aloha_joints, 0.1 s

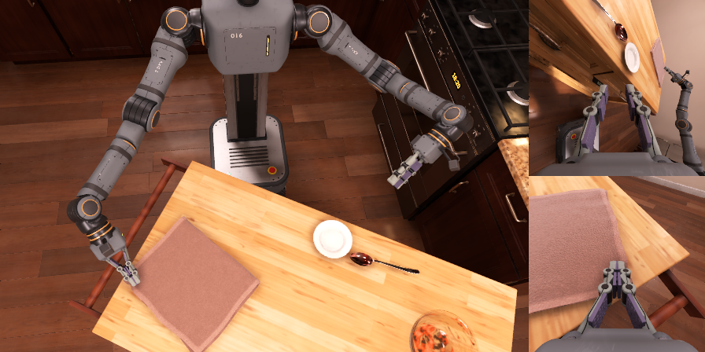R joints 67 25 29 53 -66 -58, 787 -379 938, 69 39 -61, 50 -87 0, 0. L joints 38 52 75 95 -90 14, 598 388 1016, 47 -67 -57, 2 -64 77, 30. Torso joints 619. Camera 1002 -78 1948, -44 8 -90, 11 99 3
[0.665, 0.910, 1.307, 1.649, -1.570, 0.253, 0.28, 1.171, 0.440, 0.506, 0.918, -1.159, -1.017, 0.00, 0.619]

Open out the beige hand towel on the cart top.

[0.670, 0.905, 1.304, 1.644, -1.573, 0.253, 0.28, 1.181, 0.438, 0.481, 0.917, -1.152, -1.031, 0.00, 0.618]
